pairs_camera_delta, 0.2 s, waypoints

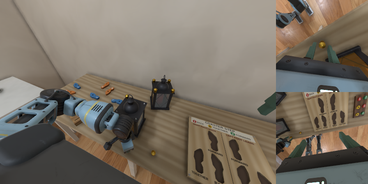R 381 60 219, 0 76 65, 92 25 -30, 110. L -63 301 517, -1 77 64, -38 -59 71, 38. Base. Head 23 40. Camera 593, 0 -76 -65

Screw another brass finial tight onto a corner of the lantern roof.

R: position x=+0 y=+0 z=+0 | L: position x=-1 y=+12 z=+10 rotation rx=+0.1 ry=+0.0 rz=+0.0
